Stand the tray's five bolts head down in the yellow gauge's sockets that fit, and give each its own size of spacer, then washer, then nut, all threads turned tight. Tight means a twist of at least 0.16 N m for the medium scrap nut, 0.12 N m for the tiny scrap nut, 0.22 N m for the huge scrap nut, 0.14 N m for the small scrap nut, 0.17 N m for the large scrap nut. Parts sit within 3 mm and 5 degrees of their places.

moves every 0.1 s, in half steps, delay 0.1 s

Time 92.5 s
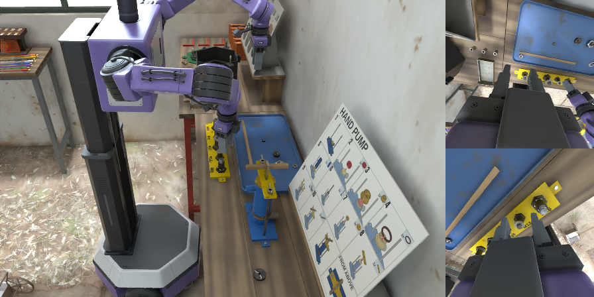C538 R511714524501600500459501409044e496612455 L538668598500600500509500400036e485606663

R615530398497408500500e476546454
R607540405498414499500
R587548422498428499500
R562550445498448499500
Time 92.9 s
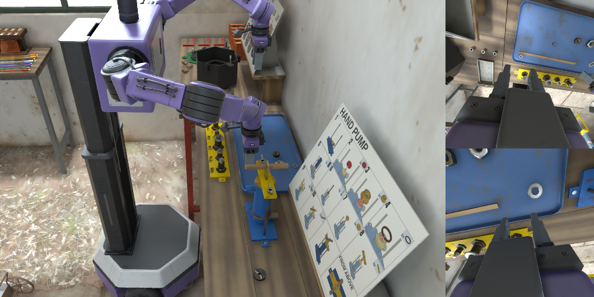C538 R527717509500600501504501400044e491619446 L539668598500600500509500400036e485606663

R536542467498470499500
hold
R505510497
hold
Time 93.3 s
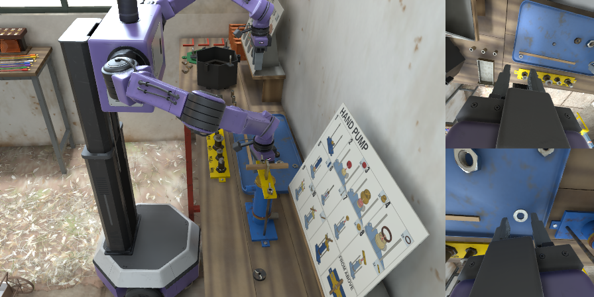C538 R538725499500600500533500406044e491624446 L539668598500600500509500400036e485606663

hold
hold
R500512500500498500500
R500524500
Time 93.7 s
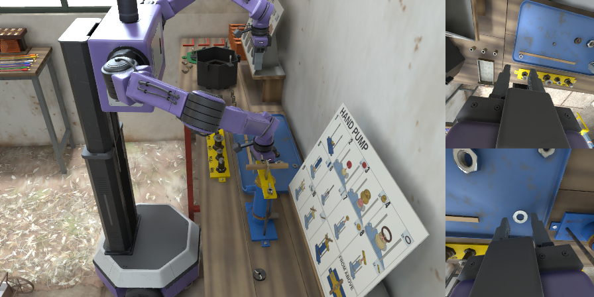C538 R538726499500600500533500406044e492624446 L538668598500600500509500400036e485606663

R500530500
R500528500
R500520500
R501512498
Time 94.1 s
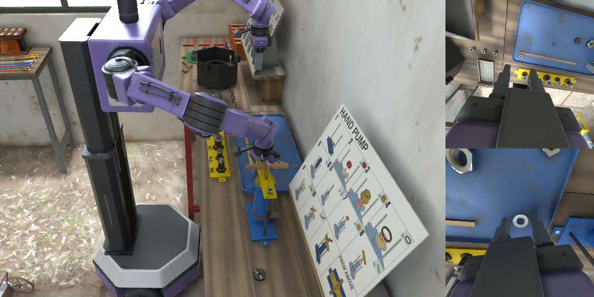C538 R538730499500600500534500406044e493626448 L539668598500600500509500400036e485606663

hold
R500502500500500500460
R499500502500500500460
R499500502500500500465
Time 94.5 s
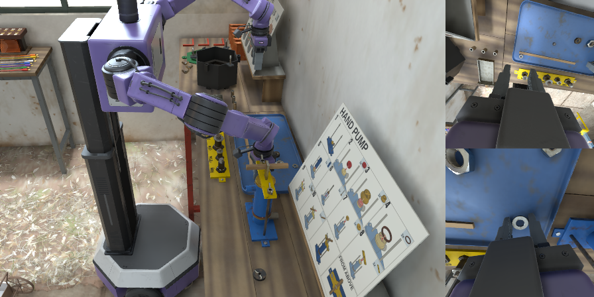C538 R538731499500600500534500406031e493627448 L538668598500600500509500400036e485606663

hold
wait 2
R492486504e495496490
R481470507e489486485
R455450519e483472477
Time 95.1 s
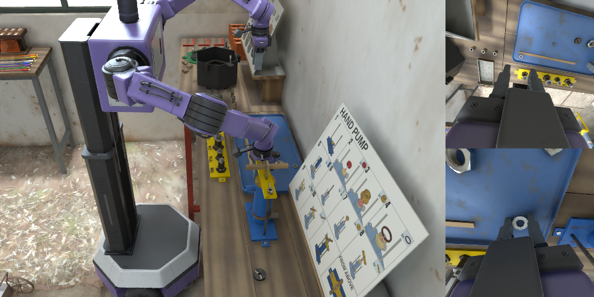C538 R537730499500600500534500406031e493627448 L539668598500600500509500400036e485606663

R427438530e481462479
R400434544e478456476
R385434549e480456480
R381440554e488460492
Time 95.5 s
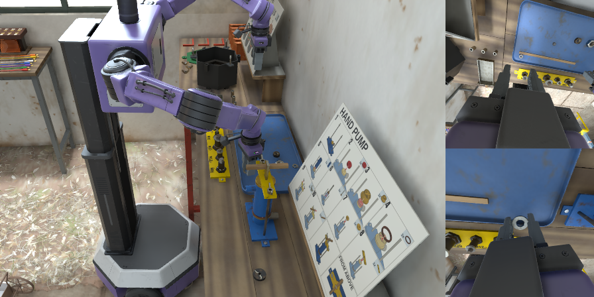C538 R525721505501600500534500406031e489621444 L538668598500600500509500400036e485607662

R386452550e496468502
R408476540 L500500500
R434496528
R462506517
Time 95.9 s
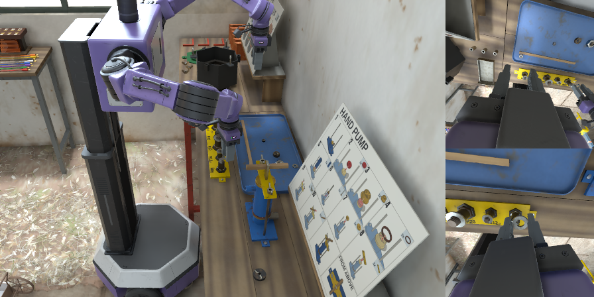C538 R508713513501600500534500406031e488616443 L538668598500600500509500400036e485606662

hold
hold
hold
hold
R500508500500500500504
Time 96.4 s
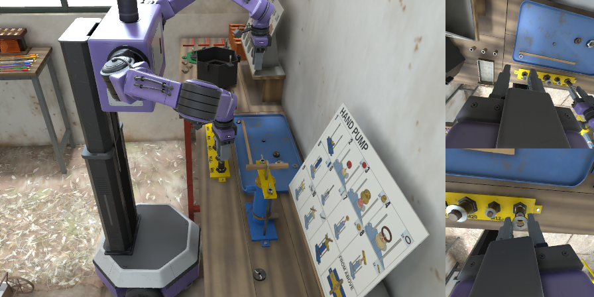C538 R505714514500600500534500406031e489615444 L538668598500600500508500400036e485606662

R500516500500500497500
R500522500
R500522500
R500520500
